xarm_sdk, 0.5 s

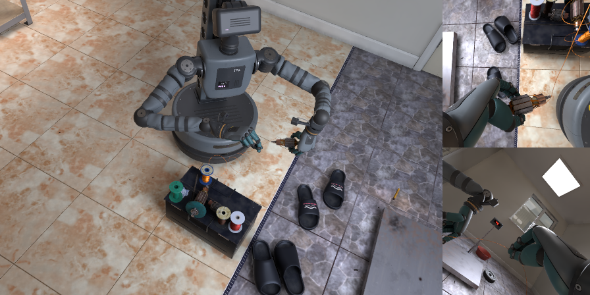R 472 8 478, 65 57 -51, 28 45 85, 0, tips 17 44 125, 26 50 125, 7 48 126, -10 43 56, -22 42 51. L 392 223 360, -66 -3 -75, -74 18 65, 35, tips 14 -22 124, 24 -73 125, 7 -71 126, -10 -43 56, -22 -42 51. Camera 1254 -508 1595, -57 26 -78, 29 95 11
right.set_servo_cartesian([472.4, 7.6, 478.4, 120.9, 7.5, 135.8])
right.set_gripper_position(0)
right.move_thumb(16.8, 44.5, 125.0)
right.move_index(25.7, 49.8, 125.5)
right.move_middle(7.0, 47.6, 125.9)
right.move_ring(-9.8, 42.6, 55.6)
right.move_little(-22.1, 42.1, 50.9)
left.set_servo_cartesian([391.8, 223.0, 360.4, 139.2, -8.4, -96.6])
left.set_gripper_position(307)
left.move_thumb(14.3, -22.4, 124.2)
left.move_index(23.8, -72.9, 125.5)
left.move_middle(6.6, -71.1, 125.8)
left.move_ring(-10.3, -43.2, 55.7)
left.move_little(-22.0, -41.8, 51.1)

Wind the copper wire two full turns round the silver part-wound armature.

right.set_servo_cartesian([484.9, 3.6, 481.8, 112.2, 8.2, 152.4])
right.set_gripper_position(1)
right.move_thumb(16.1, 56.8, 120.7)
right.move_index(22.2, 41.9, 122.3)
right.move_middle(5.8, 41.5, 122.5)
right.move_ring(-9.9, 42.0, 55.9)
right.move_little(-21.5, 41.3, 51.2)
left.set_servo_cartesian([349.1, 161.9, 356.9, 133.7, -8.0, -96.5])
left.set_gripper_position(175)
left.move_thumb(17.0, -53.4, 114.2)
left.move_index(22.3, -54.5, 120.5)
left.move_middle(6.3, -57.1, 120.8)
left.move_ring(-10.6, -42.6, 56.0)
left.move_little(-21.3, -40.9, 51.9)
